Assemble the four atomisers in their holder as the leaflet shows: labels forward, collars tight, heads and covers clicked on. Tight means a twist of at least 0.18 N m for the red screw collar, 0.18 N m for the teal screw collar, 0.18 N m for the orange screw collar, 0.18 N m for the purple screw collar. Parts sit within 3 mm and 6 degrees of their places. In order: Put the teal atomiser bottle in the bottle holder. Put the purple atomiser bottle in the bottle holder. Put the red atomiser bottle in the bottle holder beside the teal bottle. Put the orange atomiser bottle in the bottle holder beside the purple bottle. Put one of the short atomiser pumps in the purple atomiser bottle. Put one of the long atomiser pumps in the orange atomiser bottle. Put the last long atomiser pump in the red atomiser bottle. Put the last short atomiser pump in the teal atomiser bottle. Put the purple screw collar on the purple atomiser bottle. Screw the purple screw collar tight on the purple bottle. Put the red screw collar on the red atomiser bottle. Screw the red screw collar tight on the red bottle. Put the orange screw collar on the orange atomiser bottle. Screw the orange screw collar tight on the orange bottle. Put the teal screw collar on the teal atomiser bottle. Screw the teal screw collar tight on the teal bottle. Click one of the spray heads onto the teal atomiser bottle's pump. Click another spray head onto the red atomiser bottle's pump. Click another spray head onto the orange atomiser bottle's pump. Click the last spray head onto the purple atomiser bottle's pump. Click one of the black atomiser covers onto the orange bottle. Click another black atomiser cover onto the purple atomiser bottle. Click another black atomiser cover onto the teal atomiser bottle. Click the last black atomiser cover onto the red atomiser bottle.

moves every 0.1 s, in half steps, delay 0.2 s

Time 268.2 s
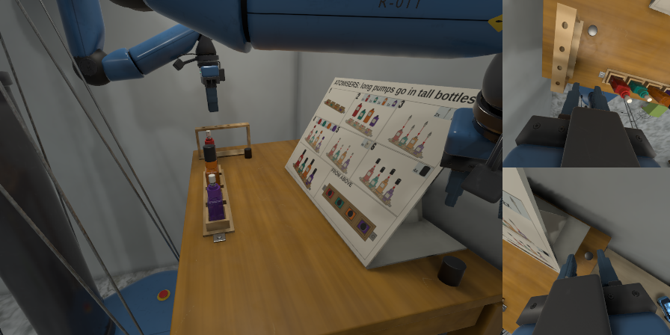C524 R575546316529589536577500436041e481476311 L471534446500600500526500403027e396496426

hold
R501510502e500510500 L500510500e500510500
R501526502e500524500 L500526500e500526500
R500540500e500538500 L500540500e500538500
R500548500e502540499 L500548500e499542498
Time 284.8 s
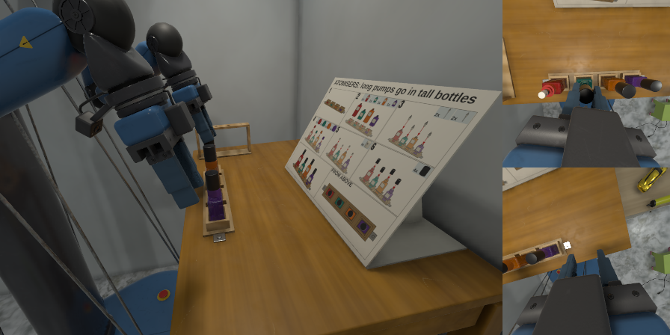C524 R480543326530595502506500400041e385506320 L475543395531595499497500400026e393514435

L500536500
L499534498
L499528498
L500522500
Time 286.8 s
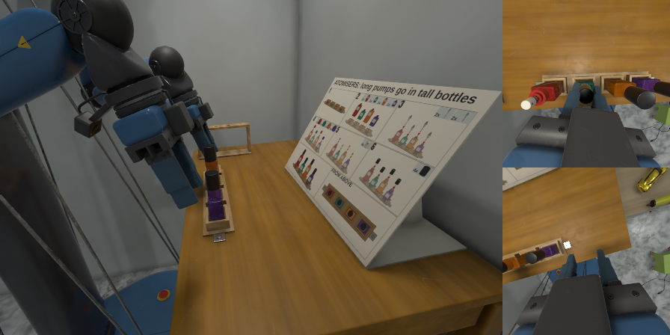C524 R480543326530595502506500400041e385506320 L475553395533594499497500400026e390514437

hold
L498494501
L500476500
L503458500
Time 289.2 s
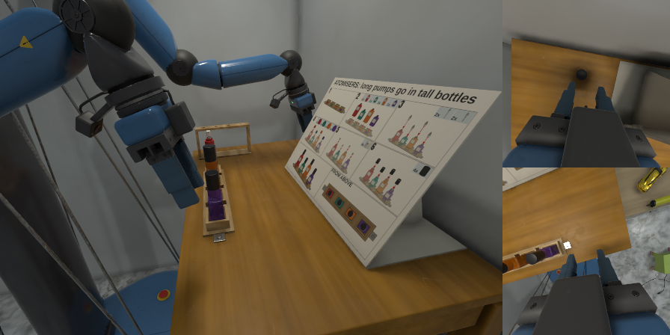C524 R480543326530595502506500400041e385506320 L552559453531595505517499402041e456499437

L503520500
L500506497
hold
hold
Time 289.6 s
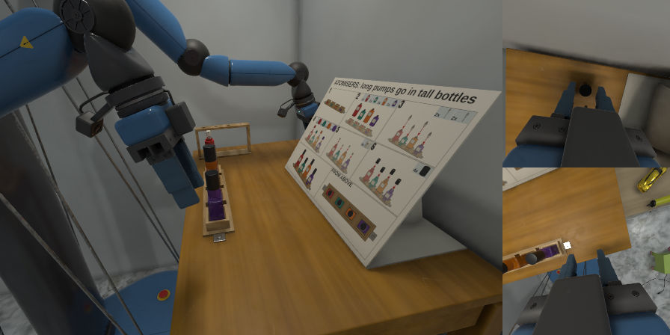C524 R480543326530595502506500400041e385506320 L557566456531595505518500402041e462494439

L500500500
hold
hold
L500522500
L502542499500498500500
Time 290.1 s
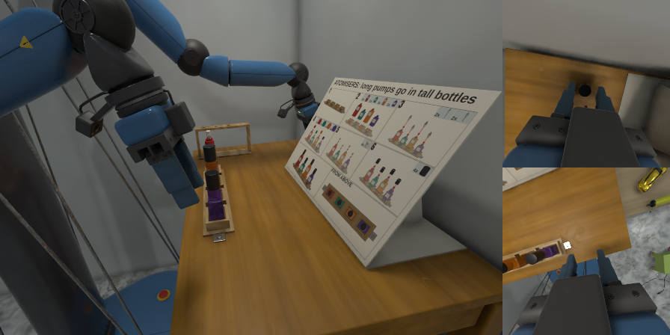C524 R480543326530595502506500400041e385506320 L557566456531595505518500402041e462494438

L500542500
L501530502
L498516501
hold
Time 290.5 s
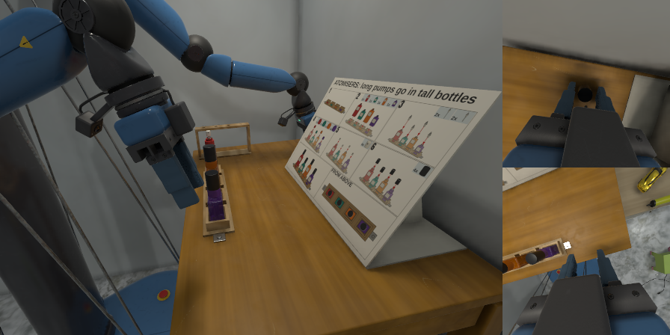C524 R480543326530595502506500400041e385506320 L557574456531595506518500402041e464492439

hold
L500500500
L502500499500500500460
hold
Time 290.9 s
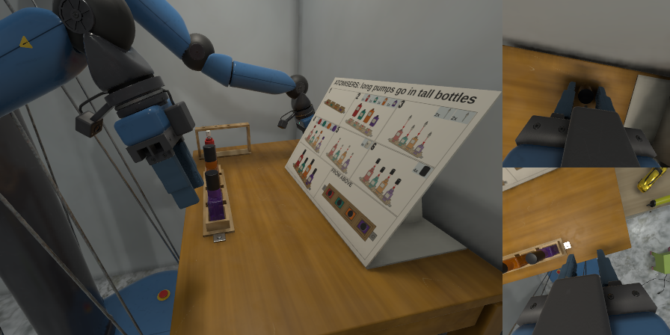C524 R480543326530595502506500400041e385506320 L557575456531595506518500402041e465491439

hold
hold
hold
hold
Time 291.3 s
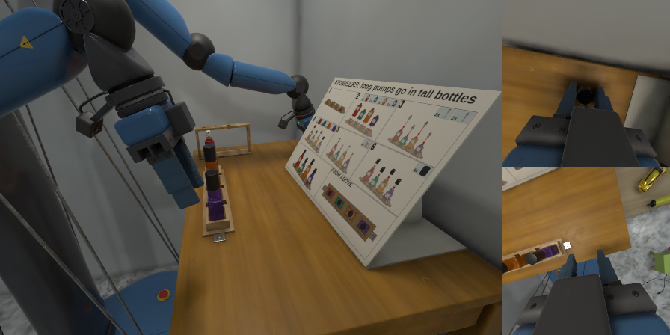C524 R480543326530595502506500400041e385506320 L557575456531595506518500402030e466490439

L498496501
L497480500
L491462495
L471452485
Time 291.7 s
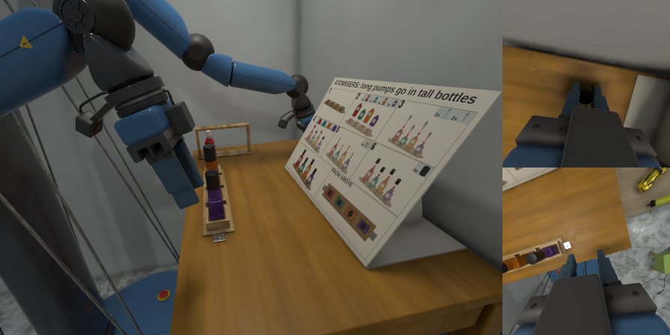C524 R480543326530595502506500400041e385506320 L557574456531595506518500402026e465491439

L452448477500502500500
L432446467500504500500
L417444458
L409446451500504503500
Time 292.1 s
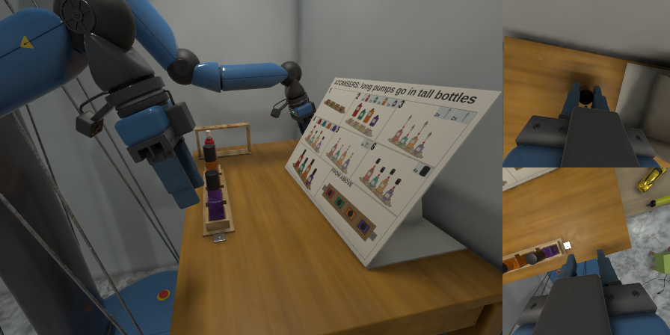C524 R480543326530595502506500400041e385506320 L550563452532595505518500402026e454500436

L408448452500506503500
L409448454500508500500
L407448455500508500500
L407446455500506503500
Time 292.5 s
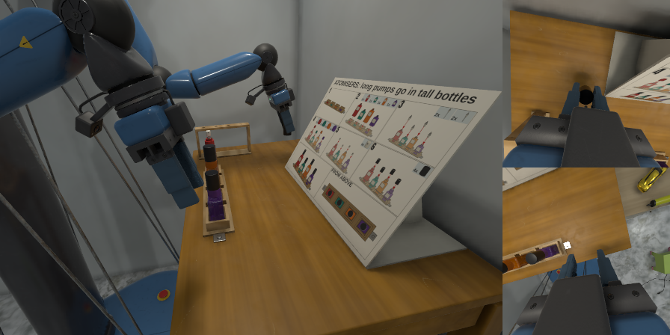C524 R480543326530595502506500400041e385506320 L530551442532595504514500401026e435510432

L407446455500506503500
L406450454500508503500
L405454455498508501500
L402458454498506501500
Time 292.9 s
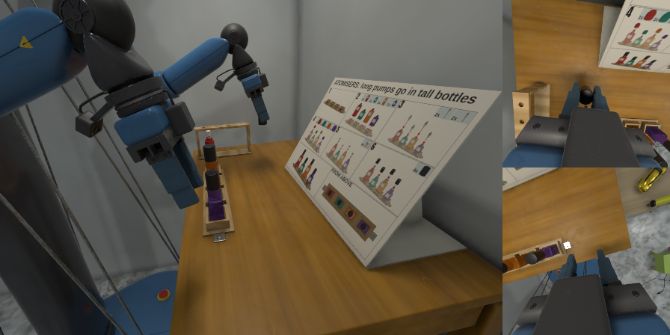C524 R480543326530595502506500400041e385506320 L509539432532595503509500400026e419514429

L401466453500506503500
L405478455501506502500
L411488460500506500500
L426502466498504501500
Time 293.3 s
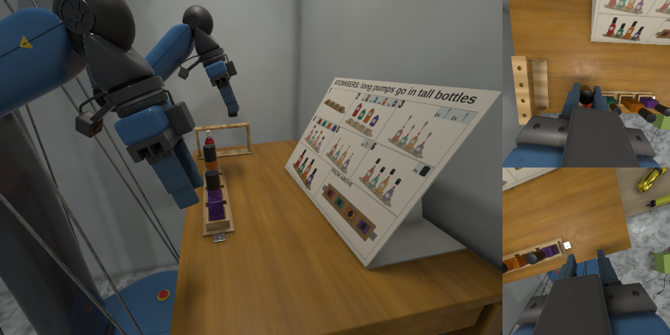C524 R480543326530595502506500400041e385506319 L488530422532595501504500400026e403515428

L445516474
L468526484498502501500
L487530493
L496520498
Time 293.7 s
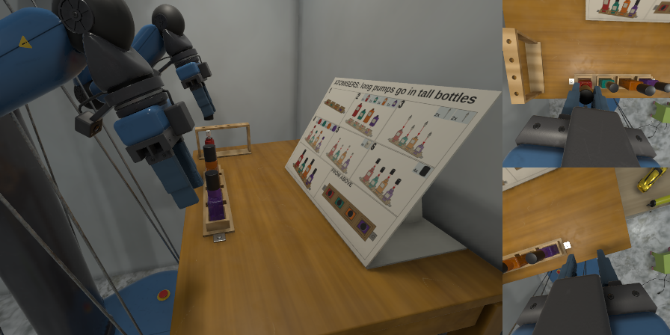C524 R480543326530595502506500400041e385506320 L473531416532595501501500400026e387514432

L500506500
hold
L500500500
hold
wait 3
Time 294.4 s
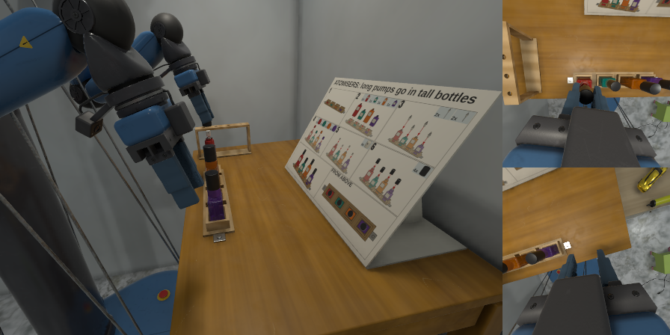C524 R480543326530595502506500400041e385506320 L472535415531595500501500400026e383513433

hold
L500514500
L502530499
L502536499
L500534500
L498528501
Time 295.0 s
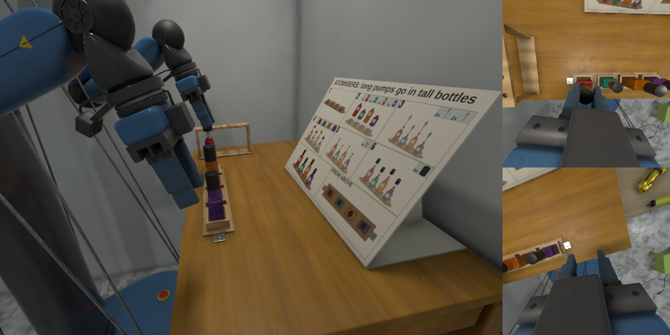C524 R480543326530595502506500400041e385506320 L472539415531595500501500400026e382512434

L498520501
L500512500
hold
hold
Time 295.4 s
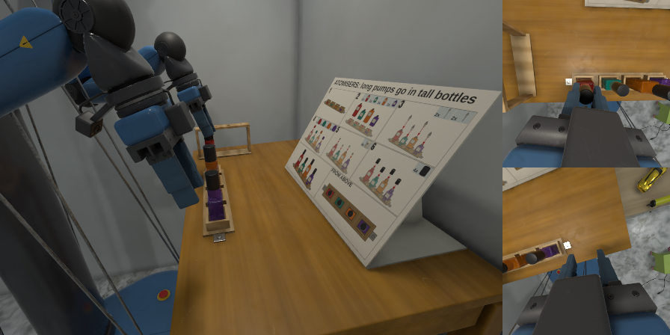C524 R480543326530595502506500400041e385506320 L472545415531595500501500400026e379512434

hold
L500504500
L502510499
L500516500
L501518502
L503518500
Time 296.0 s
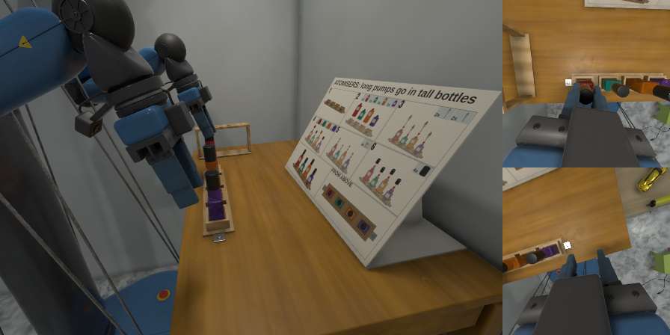C524 R480543326530595502506500400041e385506320 L472545415532595500501500400026e379511435

L503518500
hold
R503500500 L500518500500500500500
hold
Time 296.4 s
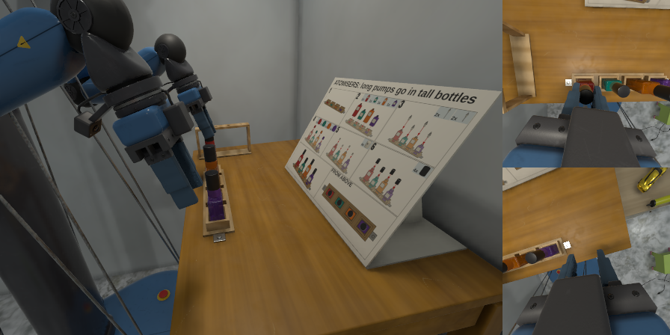C524 R480543325530595502506500400041e385506319 L472546415532595500501500400026e380512434

L503518500
L503516500500500500515
L500510500
L500502500
L500500500
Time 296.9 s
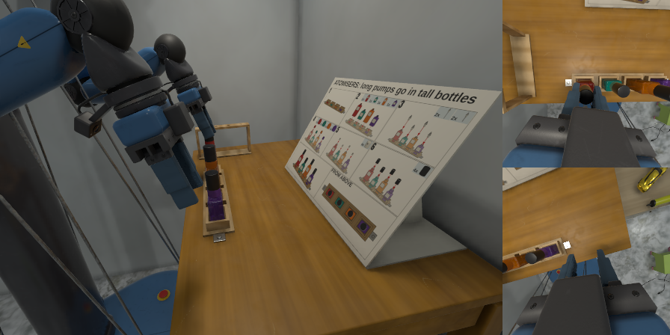C524 R480543325530595502506500400041e385506320 L472546415532595500501500400026e379511435

hold
hold
L499496498
L500478500
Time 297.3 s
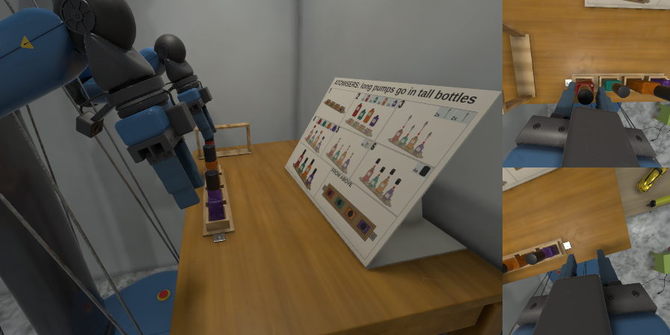C524 R480543325530595502506500400041e385507320 L472546415532595500501500400041e379511435

L501460502
L503454510500498500500
L504458525501494502500
L501472544500490503500
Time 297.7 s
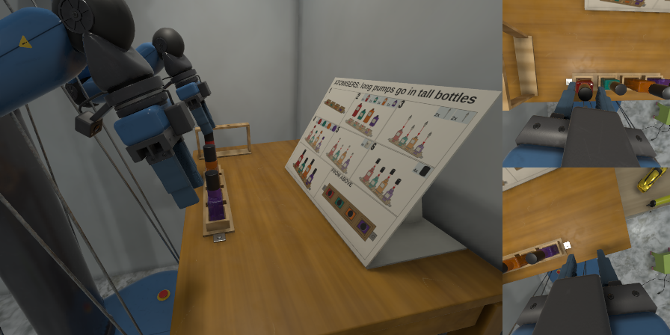C524 R480543325530595502506500400041e385506320 L472541415532595500501500400041e380512434

L499490561500486503500
L497510578501480502500
L494526588501478502500
L498532582501480502500
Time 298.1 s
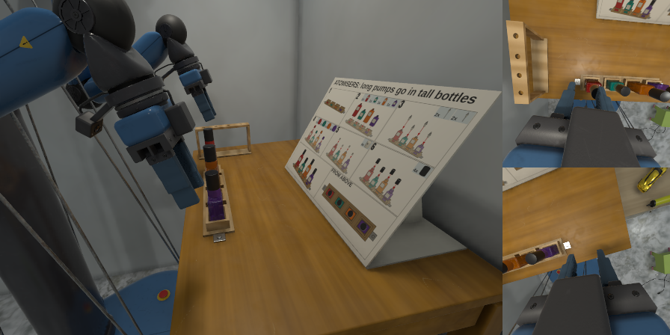C524 R480543325530595502506500400041e385506320 L473535424531595502508500400041e382513430

L504530568501482502500
L506524551501488502500
L505518536501494502500
L502508519
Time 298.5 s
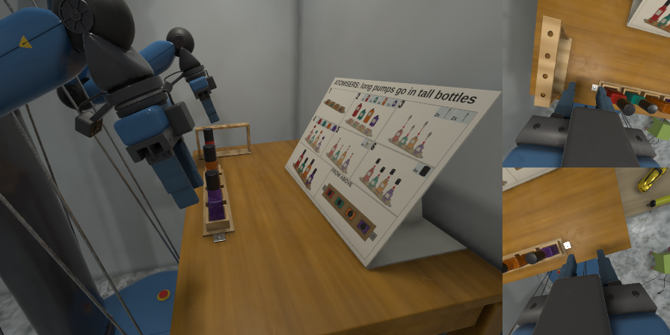C524 R480543325530595502506500400041e385506320 L472541442529595506523500403041e382512424

hold
L500500500
hold
hold
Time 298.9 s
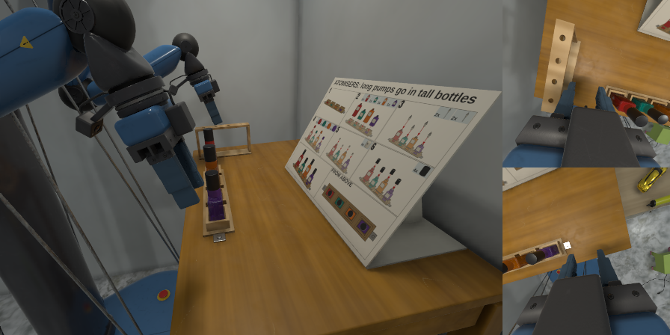C524 R480543326530595502506500400041e385506320 L473543447528596507525500403041e383513422

hold
hold
hold
hold
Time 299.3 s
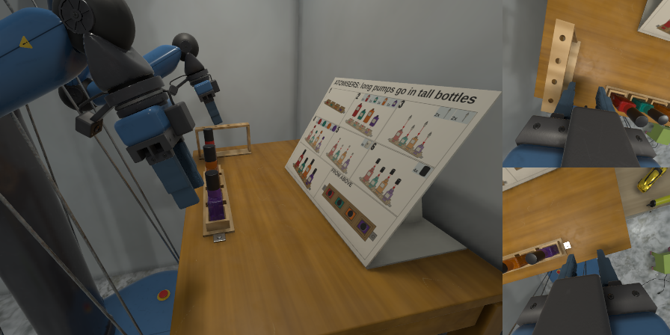C524 R480543325530595502506500400041e385506320 L473543447528596508525500403041e383513422

hold
hold
hold
hold
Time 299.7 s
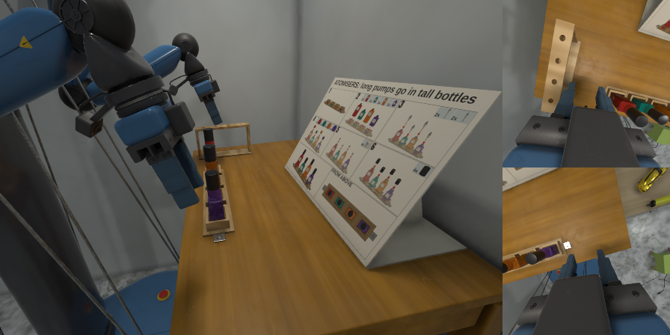C524 R480543325530595502506500400041e385506320 L473543447528596508525500403041e383513423

done
